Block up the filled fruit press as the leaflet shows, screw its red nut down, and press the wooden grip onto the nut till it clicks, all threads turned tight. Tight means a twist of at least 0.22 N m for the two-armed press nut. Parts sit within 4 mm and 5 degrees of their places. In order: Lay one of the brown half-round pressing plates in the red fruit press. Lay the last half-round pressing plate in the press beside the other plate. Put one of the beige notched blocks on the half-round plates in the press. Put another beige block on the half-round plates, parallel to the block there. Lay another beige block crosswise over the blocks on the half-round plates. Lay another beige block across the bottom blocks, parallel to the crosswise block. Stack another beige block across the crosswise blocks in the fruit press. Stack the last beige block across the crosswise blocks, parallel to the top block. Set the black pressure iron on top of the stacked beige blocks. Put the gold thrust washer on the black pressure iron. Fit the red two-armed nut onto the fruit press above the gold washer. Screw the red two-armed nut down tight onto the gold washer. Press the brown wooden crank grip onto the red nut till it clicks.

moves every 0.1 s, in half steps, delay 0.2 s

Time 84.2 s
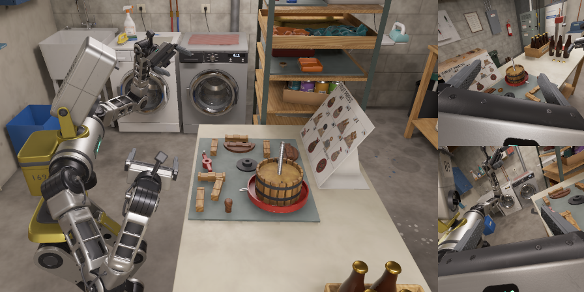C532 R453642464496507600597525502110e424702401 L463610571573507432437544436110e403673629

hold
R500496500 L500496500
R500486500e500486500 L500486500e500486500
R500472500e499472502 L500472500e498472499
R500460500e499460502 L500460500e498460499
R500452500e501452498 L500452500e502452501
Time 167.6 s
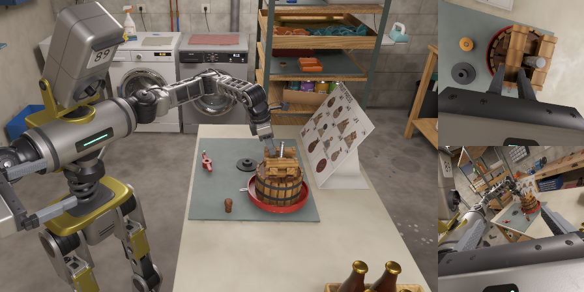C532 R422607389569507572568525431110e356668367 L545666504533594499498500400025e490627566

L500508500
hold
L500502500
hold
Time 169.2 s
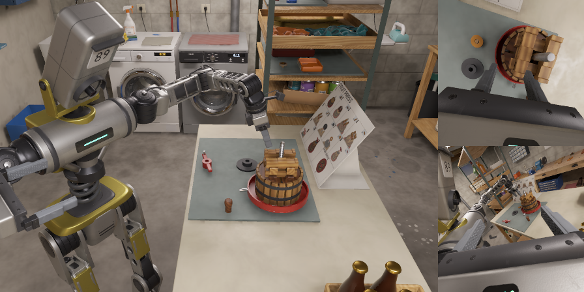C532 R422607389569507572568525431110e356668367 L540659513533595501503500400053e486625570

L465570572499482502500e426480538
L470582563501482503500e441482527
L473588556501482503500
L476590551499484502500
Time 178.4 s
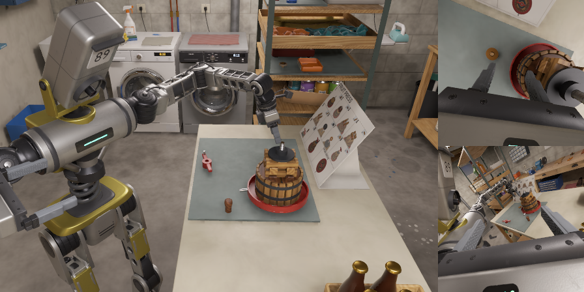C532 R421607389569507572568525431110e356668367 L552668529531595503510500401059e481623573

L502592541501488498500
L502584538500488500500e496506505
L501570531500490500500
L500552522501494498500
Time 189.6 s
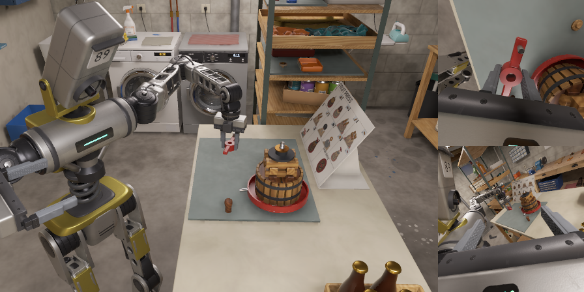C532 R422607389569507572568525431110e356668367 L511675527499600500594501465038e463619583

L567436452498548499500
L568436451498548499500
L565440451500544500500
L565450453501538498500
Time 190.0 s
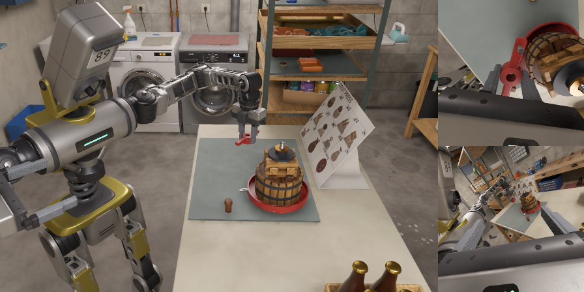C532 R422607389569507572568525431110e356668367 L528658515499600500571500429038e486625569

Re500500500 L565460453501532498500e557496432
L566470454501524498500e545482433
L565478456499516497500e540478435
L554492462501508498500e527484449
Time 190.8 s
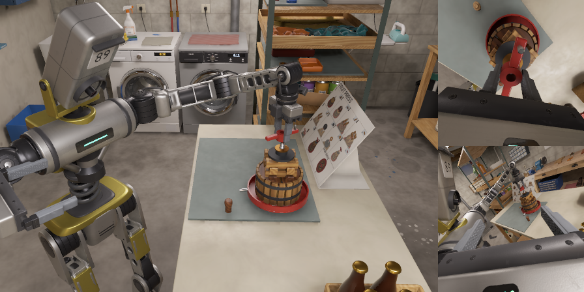C532 R422607389569507572568525431110e356668367 L551648498500600501548501412038e505623544

hold
L500500500
L500504500
L498508499
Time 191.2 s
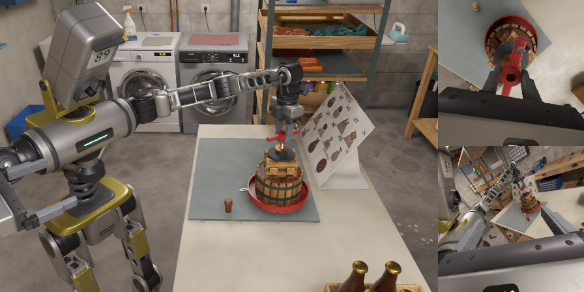C532 R422607389569507572568525431110e356668367 L551648498500600500548500412038e505623544

L498510499
L498508499
L499506502
L499506502500504500500
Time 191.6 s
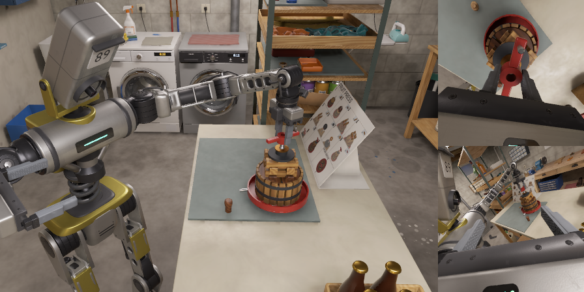C532 R422607389569507572568525431110e356668367 L551650497500600500548500412038e505623545

L497504501500520500500
L497504501500544500500
L497504501500572500500
L497506501500594500500
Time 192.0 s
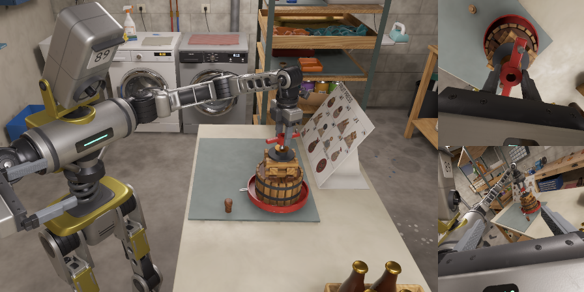C532 R422607389569507572568525431110e356668367 L551651497500600500538500407038e504623545

L497506501500606500500
L499506502500608500500
L499506502500608500500
L499506502500606500500
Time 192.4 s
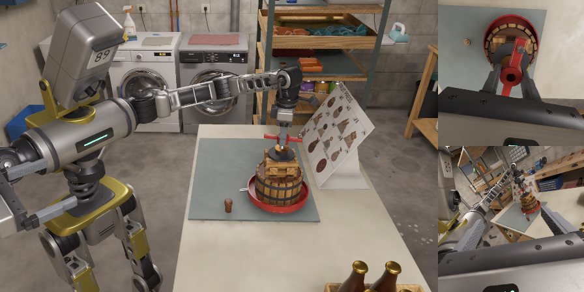C532 R422607389569507572568525431110e356668367 L551651498500600500468500405038e504624545

L498506499500606500500
L498506499500608500500
L498506499500608500500
L498506499500608500500
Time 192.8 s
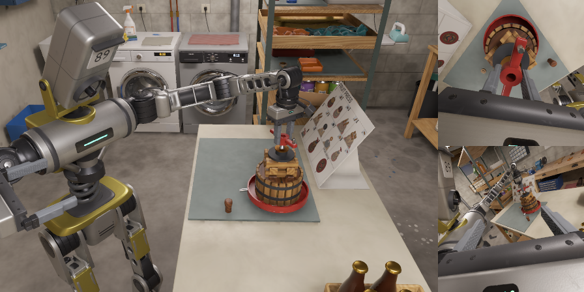C532 R422607389569507572568525431110e356668367 L551651498500600500406500467038e504624545

L498506499500608500500e499496502
L498506499500608500500
L498506499500608500500
L498506499500604500500
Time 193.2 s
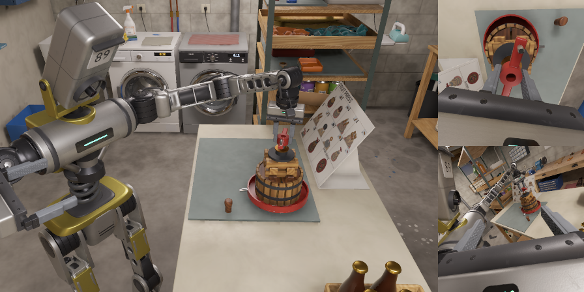C532 R421607389569507572568525431110e356668367 L551651498500600500411500546038e504624545

L498506499500584500500
L498504499500560500500
L498504499500534500500
hold
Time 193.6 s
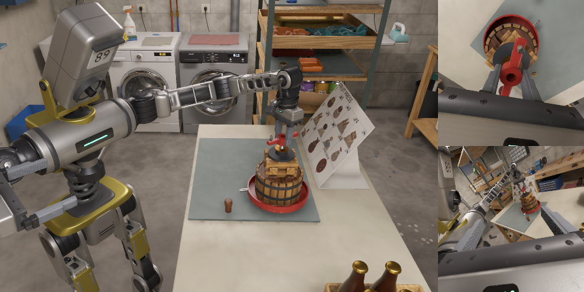C532 R422607389569507572568525431110e356668367 L551651498500600500455500589038e504624545

hold
L500498500
hold
hold
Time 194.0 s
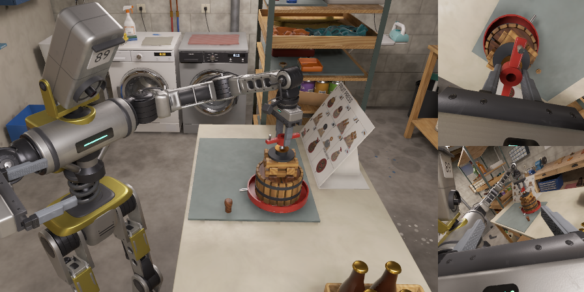C532 R422607389569507572568525431110e356668367 L551651498500600500460500592038e504624545

hold
L500500500500500500515
hold
hold
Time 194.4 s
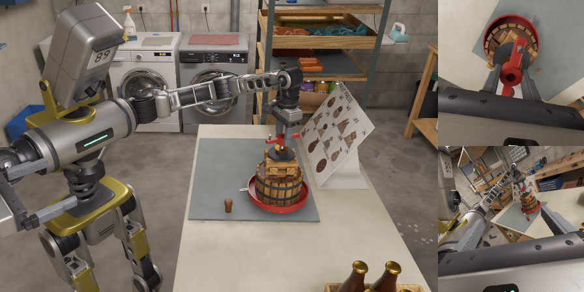C532 R422607389569507572568525431110e356668366 L551651497500600500460500592040e504624545

L500496500
L498492499
L498482499
L498474499
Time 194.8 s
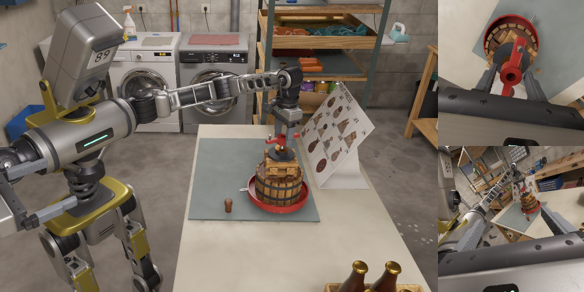C532 R422607389569507572568525431110e356668366 L551651498500600500460500592053e504624545

L500476500
L500482500e498488499
Le501488498
hold
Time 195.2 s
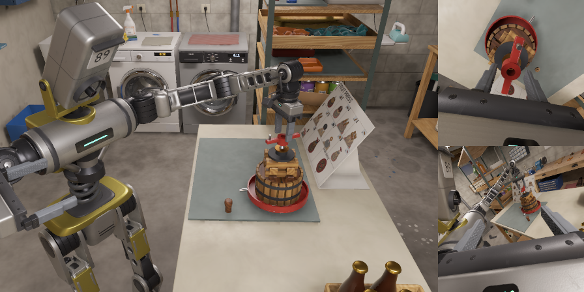C532 R421607389569507572568525431110e356668367 L551646497500600500460500592053e505622544

L500500500
hold
L501498503501500498460
L501496516500494496460
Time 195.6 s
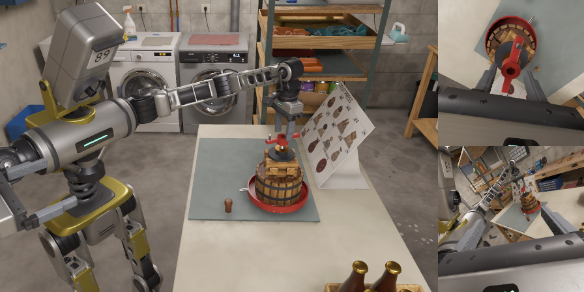C532 R422607389569507572568525431110e356668367 L551645497500600500460500592053e505621544

L501494534498486490463
L500498547496482485500
L499504548497482483500
L501516536497482483500
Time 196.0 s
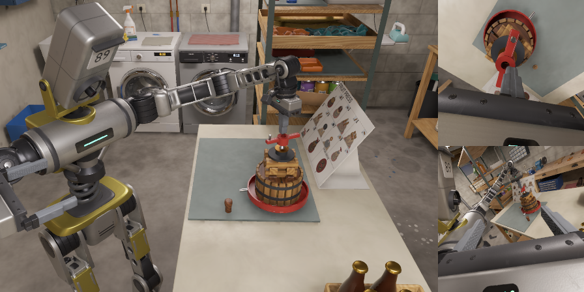C532 R422607389569507572568525431110e356668367 L551645504507600499452505588000e502622550

L505526518494484484500
L511528505493484483500
L518522500493484483500
L522512495494484488500
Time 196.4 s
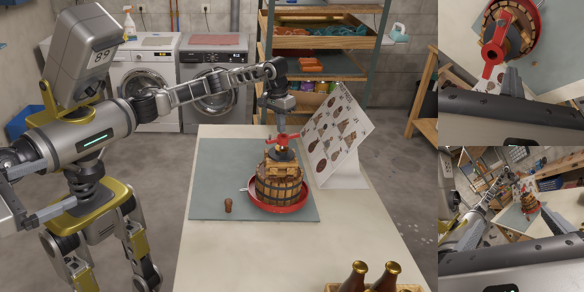C532 R421607389569507572568525431110e356668367 L552648509519598497444513582000e497624558

L526504492495482496500
L534502481496482500500
L538500467495482502500
L532500442496482500500
